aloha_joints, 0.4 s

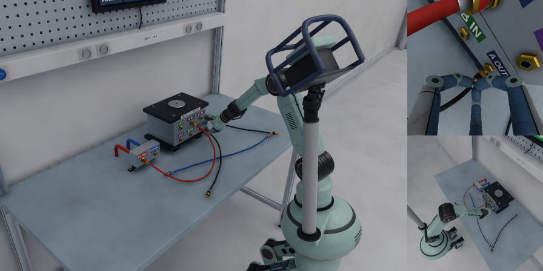R joints 19 21 107 82 17 -23, 587 -144 66, 66 4 -75, 26 -95 18, 7, tips 0 -13 133, 8 4 128, -9 8 134. Torso joints 201. Base. Camera -283 1257 1009, 46 -73 -51, -83 -55 4
[0.337, 0.369, 1.869, 1.440, 0.303, -0.405, 0.05, 0.000, -0.013, 0.133, 0.008, 0.004, 0.128, -0.009, 0.008, 0.134, 0.201, 0.000, 0.000, 0.000]

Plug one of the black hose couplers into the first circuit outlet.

[0.335, 0.379, 1.850, 1.415, 0.303, -0.377, 0.00, 0.000, -0.006, 0.128, 0.009, 0.005, 0.130, -0.003, 0.000, 0.128, 0.201, 0.000, 0.000, 0.000]
